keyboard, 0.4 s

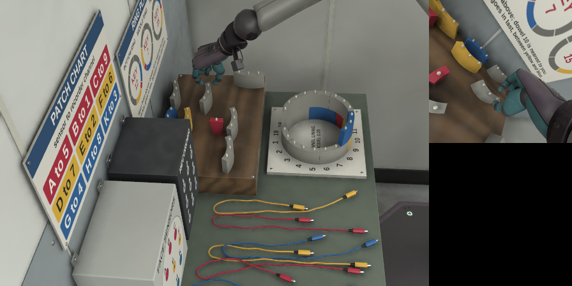R -89 986 1221, -2 98 21, -100 -3 4, 13, tips 16 27 124, 15 68 126, 7 43 74, -10 41 66, -21 40 59. Base. Camera 1064, -5 71 70, 100 7 0

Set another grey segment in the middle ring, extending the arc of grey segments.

> a1 f24 s1 x1
